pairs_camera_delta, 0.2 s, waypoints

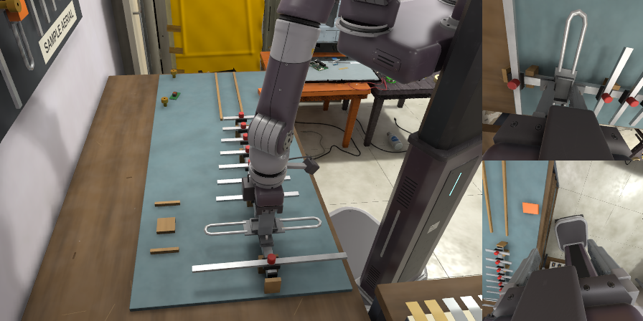R 239 -424 1183, -2 78 63, 85 -32 42, 94. L 47 126 783, -2 77 64, -11 -63 77, 32. Base. Camera 667, 2 -78 -63

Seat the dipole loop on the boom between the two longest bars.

R: position x=-1 y=+0 z=+1 rotation rx=+0.0 ry=+0.0 rz=+0.0 | L: position x=+0 y=+2 z=+2 rotation rx=+0.0 ry=+0.3 rz=-0.1 grip=-32 | base forward=+0 left=+0 turn_left=+0.0
